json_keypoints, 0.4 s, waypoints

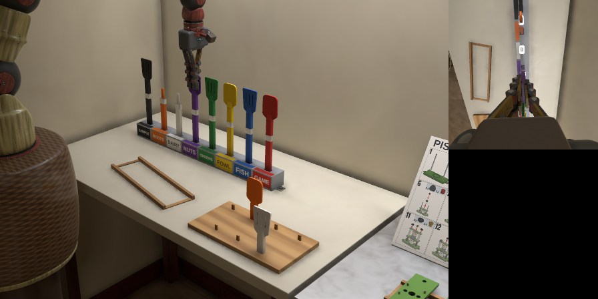R 671 -85 261, 0 1 -100, 100 0 0, 3. Base. Camera -670 -1440 889, 67 61 -42, 67 -74 0
{"arm": {"points": [671.0, -85.5, 380.5, 659.7, -84.7, 260.5, 682.5, -84.7, 260.5]}, "base": [0.0, 0.0, 0.000]}

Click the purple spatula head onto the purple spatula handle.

{"arm": {"points": [669.8, -85.7, 378.6, 647.3, -85.0, 258.6, 691.9, -85.0, 258.6]}}
